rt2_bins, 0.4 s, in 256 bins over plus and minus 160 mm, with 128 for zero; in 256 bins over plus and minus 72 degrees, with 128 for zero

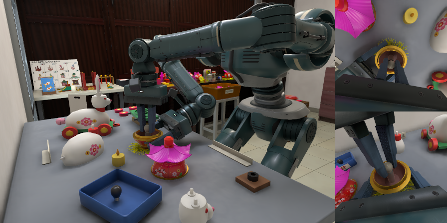R 539 43 22, 91 -16 -38, -16 -99 1, 84. L 536 44 60, 0 0 -100, 56 -83 0, 18. Base. Camera 798 576 262, -51 -82 -26, -85 53 -3

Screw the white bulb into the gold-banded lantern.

0 128 128 128 128 128 128 84 128 127 128 128 128 44 230 128 128 128
